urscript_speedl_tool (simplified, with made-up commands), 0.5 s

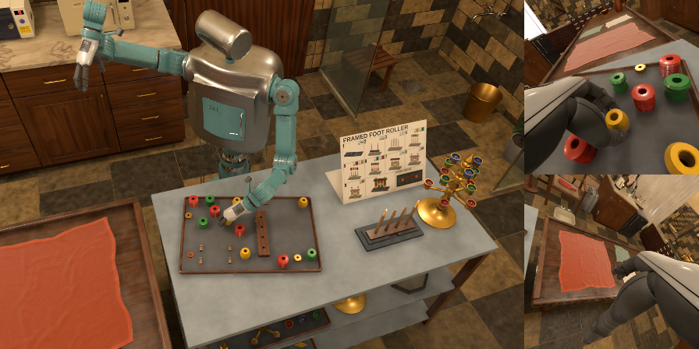R -526 966 1266, 0 100 0, -35 0 -94, 96, tips 15 -12 123, 21 106 124, 4 106 125. L -39 1445 1029, -21 94 27, 79 0 62, 31, tips 15 -23 124, 24 -68 125, 6 -69 125. Base. Camera 2281, 5 75 66, 100 -7 0

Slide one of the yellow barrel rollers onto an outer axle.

right: speedl(in_tool([0.000, 0.000, 0.000, 0.00, 0.00, 0.00]), a=5)
right: rq_move(0)
right: set_thumb([0.000, 0.000, 0.000])
right: set_index([0.000, 0.000, 0.000])
right: set_middle([0.000, 0.000, 0.000])
left: speedl(in_tool([-0.025, 0.038, -0.127, -0.04, 0.00, 0.11]), a=5)
left: rq_move(213)
left: set_thumb([0.000, 0.000, 0.000])
left: set_index([0.000, 0.000, 0.000])
left: set_middle([0.000, 0.000, 0.000])
set_base([0.000, 0.000, 0.000])
